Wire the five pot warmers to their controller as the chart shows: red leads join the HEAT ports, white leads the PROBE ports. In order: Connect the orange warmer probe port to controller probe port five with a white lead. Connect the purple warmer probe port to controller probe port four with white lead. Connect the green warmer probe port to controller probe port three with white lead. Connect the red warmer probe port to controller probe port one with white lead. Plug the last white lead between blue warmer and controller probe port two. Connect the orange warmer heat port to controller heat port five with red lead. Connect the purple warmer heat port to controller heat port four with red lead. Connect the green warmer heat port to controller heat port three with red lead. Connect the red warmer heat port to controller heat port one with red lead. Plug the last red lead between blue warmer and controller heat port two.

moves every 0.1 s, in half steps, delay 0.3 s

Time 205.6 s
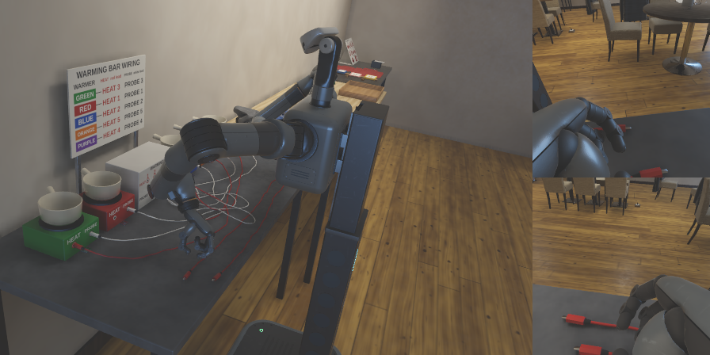C524 R545693724518586548585511449009t517528608i526564609m506544575r487540567e571589720 L473693523483585451402488514009t517472608i526436609m506456575r487460567e476592496

hold
R500500500
R502502502 L500500498500498500500
R504510509 L496508489
R507520516 L492518480500498500500
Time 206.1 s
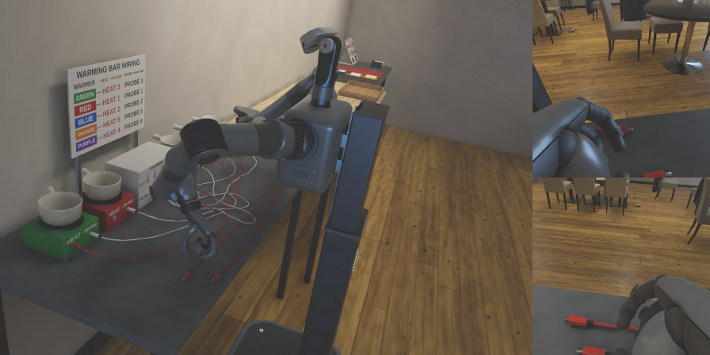C524 R546693724518586549585511449009t517528608i526564609m506544575r487540567e571589720 L474693523483585451402488514009t517472608i526436609m506456575r487460567e476592496

R508532520 L487528473500496500500e498502502
R510540522 L486536471500494500500
R507538518 L490538480
R506534509 L495536487
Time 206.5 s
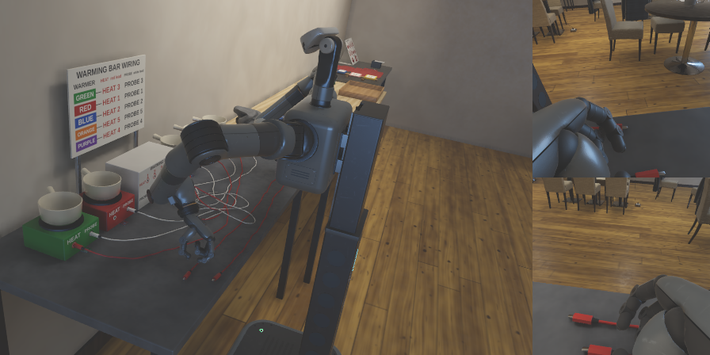C524 R547697727518586548585511449009t517528608i526564609m506544575r487540567e569590721 L472697519484585450401488512009t517472608i526436609m506456575r487460567e476593496

R503528505 L497528493
R502520502 L500520498
R500510502 L500512500
Rt500505500i499495500 Lt500496500i499505500
